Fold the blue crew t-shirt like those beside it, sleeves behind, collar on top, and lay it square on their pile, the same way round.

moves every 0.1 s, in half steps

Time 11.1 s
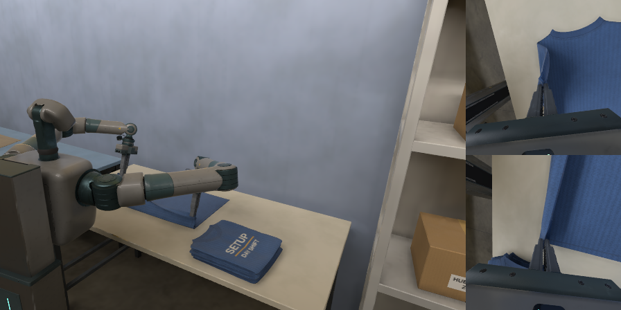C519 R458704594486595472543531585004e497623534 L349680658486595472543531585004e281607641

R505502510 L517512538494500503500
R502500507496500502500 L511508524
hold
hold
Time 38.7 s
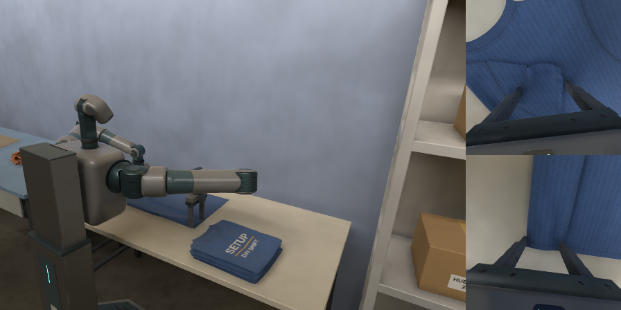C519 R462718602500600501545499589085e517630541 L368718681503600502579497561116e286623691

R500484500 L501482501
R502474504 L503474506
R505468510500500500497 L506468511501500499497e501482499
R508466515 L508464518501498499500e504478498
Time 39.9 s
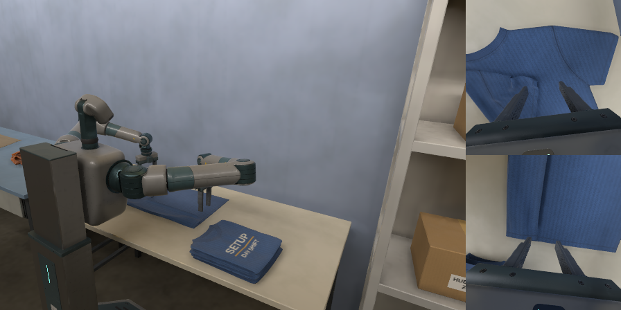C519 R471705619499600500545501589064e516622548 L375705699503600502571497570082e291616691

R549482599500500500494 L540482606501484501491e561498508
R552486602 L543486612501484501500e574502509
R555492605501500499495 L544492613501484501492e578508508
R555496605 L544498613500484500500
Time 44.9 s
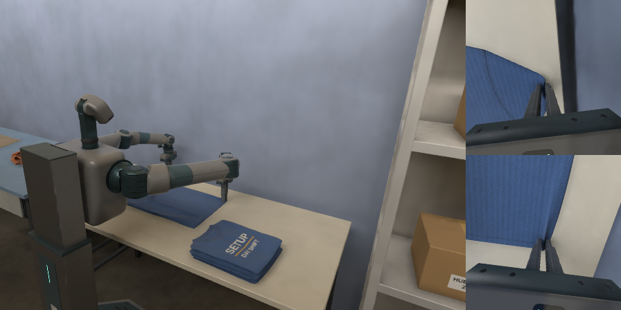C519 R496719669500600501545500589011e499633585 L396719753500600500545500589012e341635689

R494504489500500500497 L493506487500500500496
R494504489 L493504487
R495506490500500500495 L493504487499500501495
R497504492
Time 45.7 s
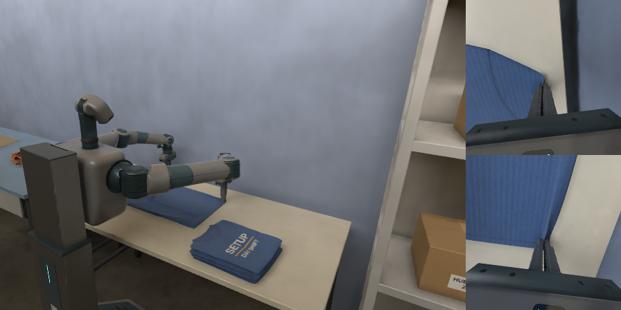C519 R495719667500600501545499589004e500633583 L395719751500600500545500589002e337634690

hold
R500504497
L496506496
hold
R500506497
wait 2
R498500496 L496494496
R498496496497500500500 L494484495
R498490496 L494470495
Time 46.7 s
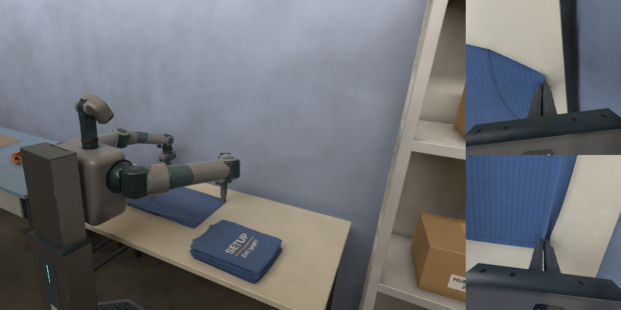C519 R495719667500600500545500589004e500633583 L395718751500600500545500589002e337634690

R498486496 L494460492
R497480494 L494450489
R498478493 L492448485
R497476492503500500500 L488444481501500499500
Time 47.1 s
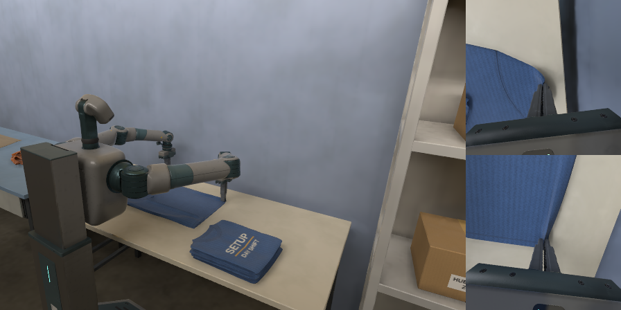C519 R494716666500600499545501589004e500631583 L394712750500600500545500589002e333629691

R495474490504500498500 L487444476
R494474489507500496500 L484440471504500498500
R493472487511500494500 L481436462506500497500
R492474485513500493500 L476436455506500497500
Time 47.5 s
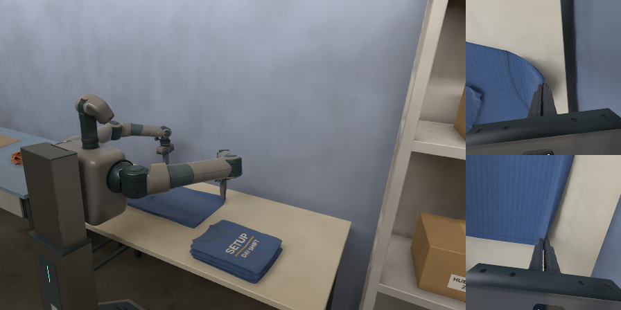C519 R494713665501600502545498589004e503629579 L393704747500600502545498589002e324622692

R492474482514500494500 L472436448507500496500
R490474479514500494500 L469438440507500496500
R488474478514500494500 L466440432507500496500
R485476475515500492500 L460446423507500496500
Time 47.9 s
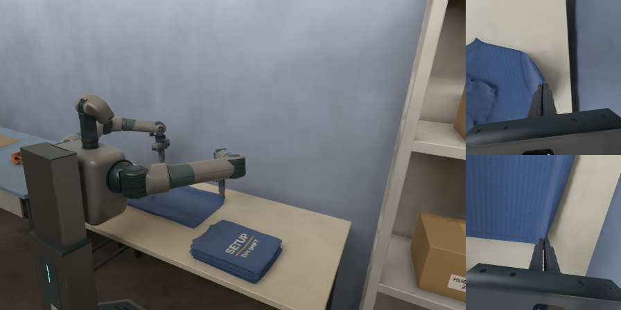C519 R493709662506599510545488589004e506626573 L388693737503600507545492589002e311614693

R485478472515500492500 L457450415506500497500e418462491
R484480468515500492500 L452456411507500496500e419468490
R484482468515500492500 L451462404507500496500e419472487
R482486467518500492500 L448472398507500496500e419476484
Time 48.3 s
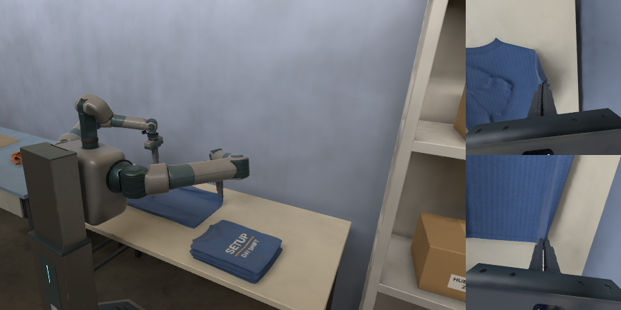C519 R490706658510598519544479587004e510624565 L381686724505599512545487589002e296608691

R482490467518500492500 L446480397507500496500
R483494465517500491500 L448490398507500496500
R484496468517500491500 L451498404507500496500
R486500471515500492500 L454508409507500496500
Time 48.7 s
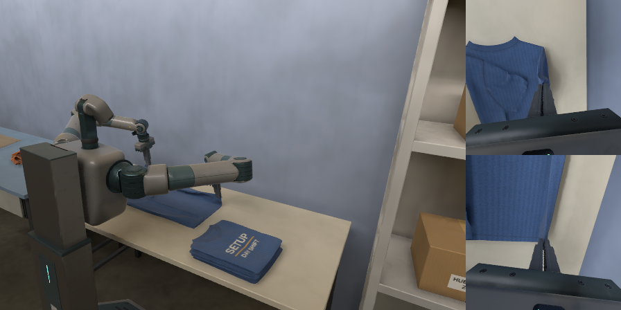C519 R488704653514595527543469585004e513624557 L374683710508598516544482588002e283606688

R485504472515500492500 L455516414507500496500
R487508473515500492500 L457524418507500496500
R487510473517500491500 L460532420507500496500
R489512476517500491500e508514474 L461538428507500496500e471518492
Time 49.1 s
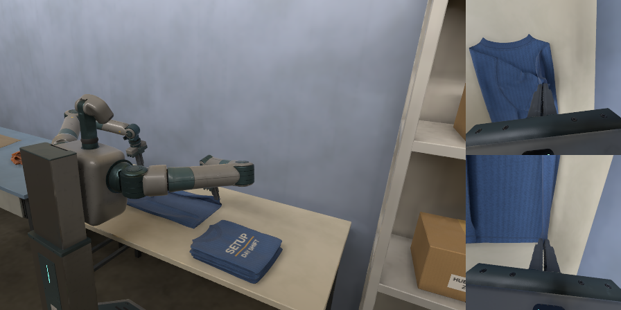C519 R486705649519591536541459582004e515626552 L366687695511597522543476587002e275608686

R490514479517500491500 L466544432507500498500
R490516482515500492500 L469548440507502498500
R490518482515500492500 L473552447507502496500
R492518485514500494500 L477552454507500496500
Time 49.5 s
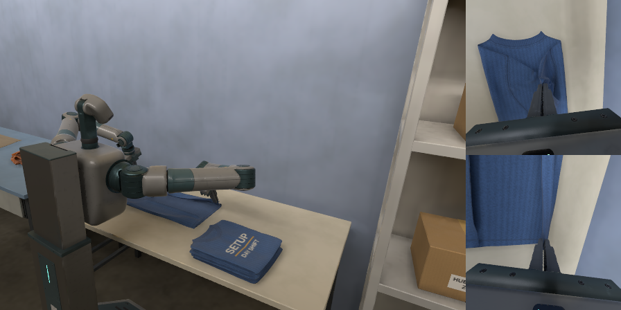C519 R484708646523587544539450578004e516629548 L361694685512596526544472585002e271612685

R494518486514500494500 L480554460507500496500
R494518489514500494500 L482552467506500497500
R495518490513500493500 L487552473506500497500
R496516493511500494500 L488550478506500497500e504532504
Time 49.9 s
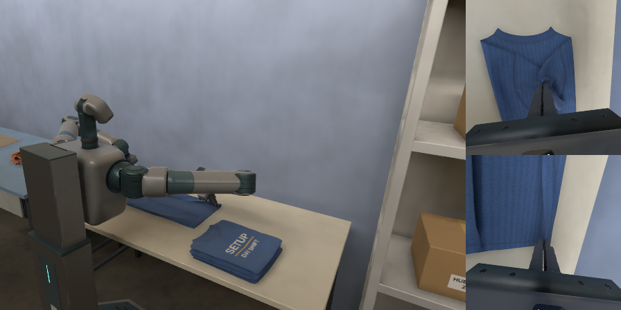C519 R483711644525583550538444574004e516634545 L358702680514595529543468584002e270618685

R496514493511500494500 L491548483506500497500e507532504
R497514494510500495500 L493544487506500497500e507528504
R498514496510500495500 L495542490506500497500
R499512499508500497500 L497536494
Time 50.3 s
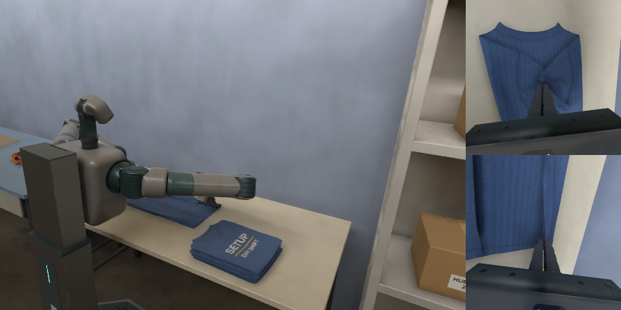C519 R483714643528579555536439570004e516637543 L357711677516594532542465583002e271623686

R499512499507500496500 L498532496504500498500
L498520496503500497500
hold
L499502499501500499500
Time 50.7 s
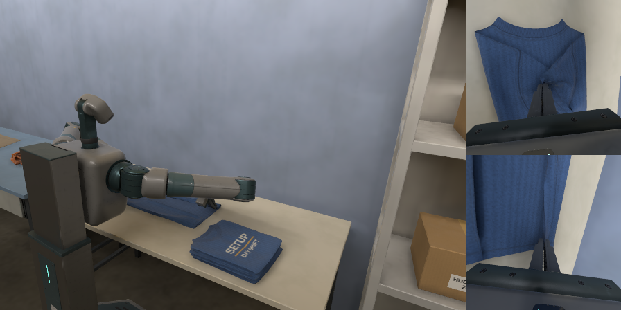C519 R483716643529577557535436569004e516640543 L357715677517593533542463583002e271626686

hold
hold
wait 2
L501500501
hold
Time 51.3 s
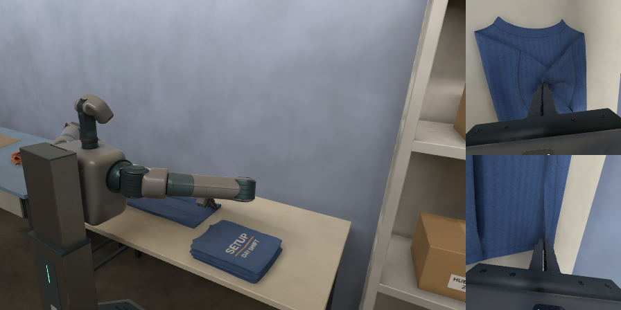C519 R483716643529577557535436569004e516640543 L357715677517593533542463583002e271627686

hold
hold
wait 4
R498498496 L497498497499500501500
R497500494 L496500493494500503500
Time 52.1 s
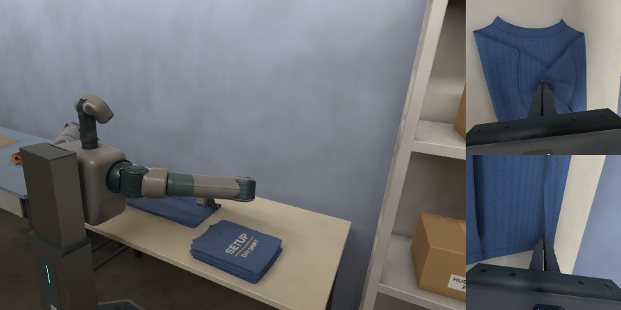C519 R483716643529577557534436569004e516640543 L357715677516593533542463583002e272627686

R495500490 L494500489493500504500
R495500490 L491500486490500505500
R495500490 L491500486490500505500
R497498492500500500511 L491500489490500505514
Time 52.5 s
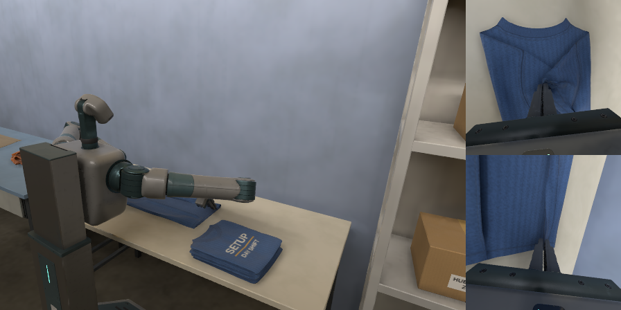C519 R482716642529577557534436569004e516640542 L356716675514595528543468585008e271626686

R500496497 L496498493493500504500
R502492504500500500526 L500496500493500504514
R505490510 L503496503493500504500
R505494510 L504496504490500505500
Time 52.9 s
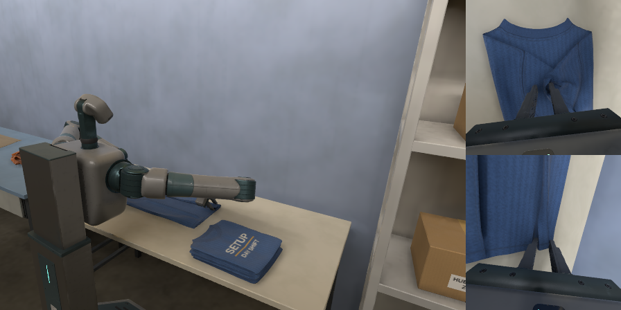C519 R482714642529577557534436569030e516639542 L355715675512596524543473586031e272625686

R506492508 L503496503
hold
R498494496 L497492497496500502500
R493496487 L496490493494500503500
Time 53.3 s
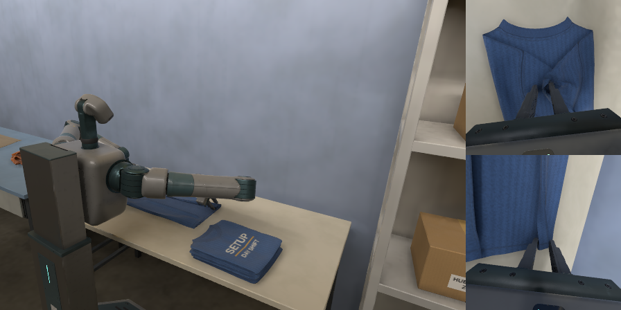C519 R483714643529577557534436569030e516639543 L356715676510597521544477587031e272624686

R488496481e503496494 L495486490492500506500
R487496473e503496491 L494484489489500506500e507480501
R485494469 L494482486487500507500
R485494466 L492480485485500508500
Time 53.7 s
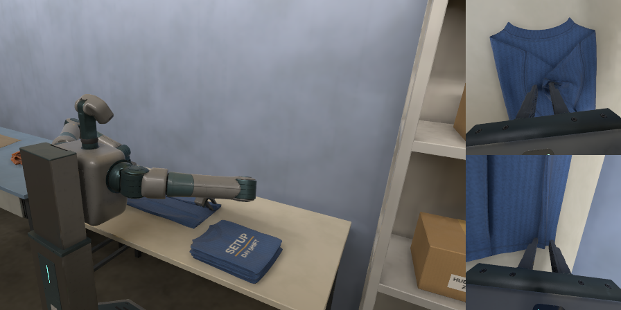C519 R481713640529577557534436569030e517638541 L355713674508598516544482588031e272621686

R482492464 L491480483485500508500
R479490464 L492480485485500508500
R479486464 L493482487487500507500
R482484464499500501500 L495484490489500506497
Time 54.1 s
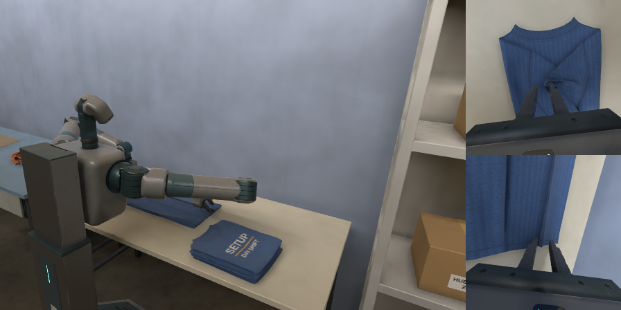C519 R478712634529577557534436569030e517639538 L354710672503600507545492589028e272619686

R483484465495504506500 L500486500492496503500
R486484471486508512503 L509486511494492503500
R487482473481512518500 L515484522496486502500
R487480473477514522505e500456514 L519484529496484502495
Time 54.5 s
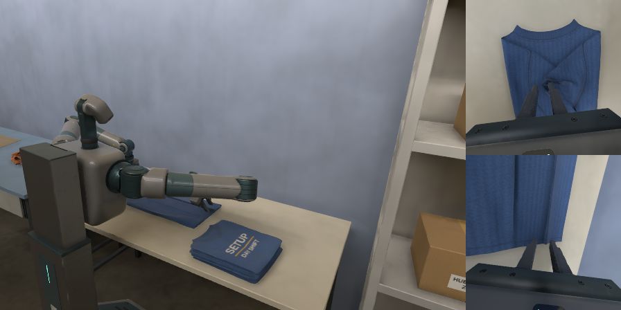C519 R476710629527581552540442571033e518636537 L355708673501600504542496591028e274617687

R485480472472514523500 L521482531496482502500
R484478471472514523500 L521482531496484502500
R484478471474514522500 L518482528496484502500
R487480473478514520500 L516484526496486502500
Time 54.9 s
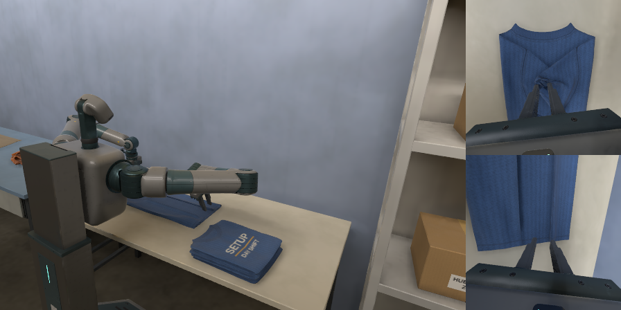C519 R474707625520591537552458575035e518629539 L358705678500600501533499594023e276616687

R490486482485510513500 L510488518
L506492508500494500497
hold
R499496499499500501500
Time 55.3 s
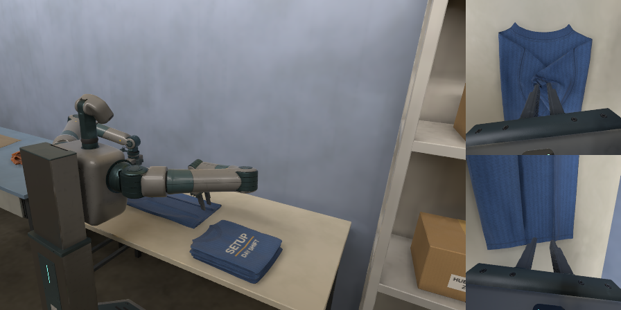C519 R473705623516594530557466575035e517627540 L359704681500600500529500596020e278615688

hold
hold
hold
hold
R497498492500504500500 L500498503
